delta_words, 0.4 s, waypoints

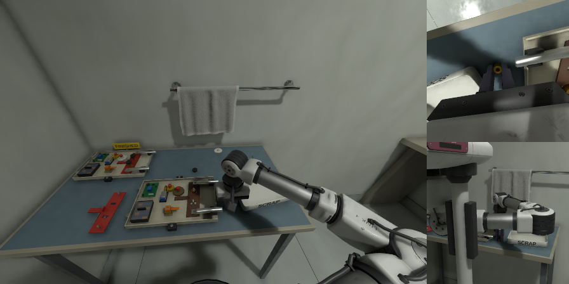R 66 516 317, 1 100 0, -100 1 -8, 17. Base. Camera 519, 0 56 83, 100 0 0

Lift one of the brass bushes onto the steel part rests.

R tipaway 0 open 11 B500500500
